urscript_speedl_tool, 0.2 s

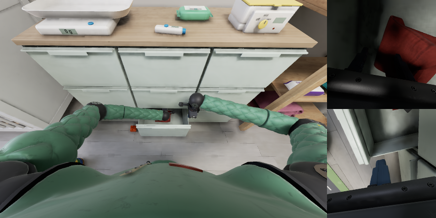R 199 722 405, 0 100 4, 1 -4 100, 0. L 14 963 591, 0 75 66, -1 66 -75, 60. Base. Head 0 56. Camera 1044, 0 84 54, 100 0 0

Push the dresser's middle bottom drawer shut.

speedl(in_tool([0.000, 0.000, 0.000, 0.00, 0.00, 0.00]), a=5) # right
rq_move(255) # right
speedl(in_tool([0.000, 0.014, -0.048, -0.09, 0.01, -0.01]), a=5) # left
rq_move(127) # left
set_base([0.000, 0.000, 0.00])
set_head([0.00, 0.00])
